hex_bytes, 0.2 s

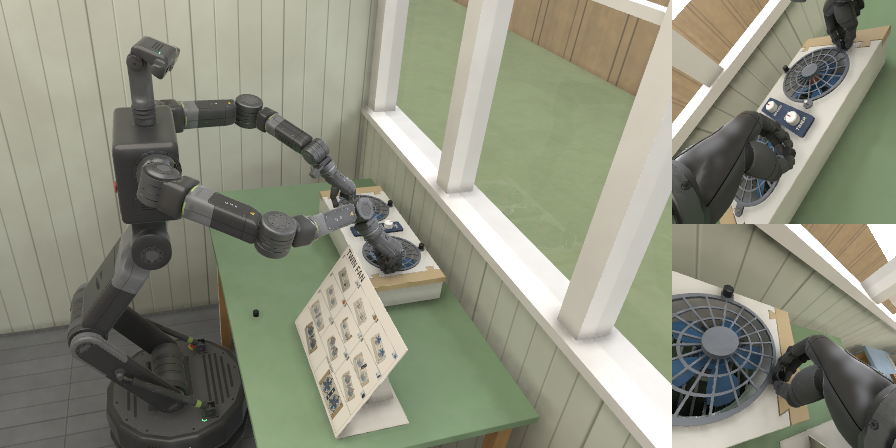R 228 1087 1454, 1 100 0, 97 -1 -23, 6, tips 15 35 123, 25 59 125, 6 52 124, -10 43 56, -22 42 50. L 87 1048 1718, 0 100 -1, -98 0 18, 8, tips 16 -36 124, 24 -60 125, 6 -58 125, -10 -43 56, -22 -42 51. Base. Camera 2006, 4 54 84, 100 -6 0

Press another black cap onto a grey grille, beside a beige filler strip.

7FE80F7A4800800800FFF80080080080080080080080080080080080080080080078B67380E7EE7FD673FFF800800800800800800800800800800800800800800800800800800
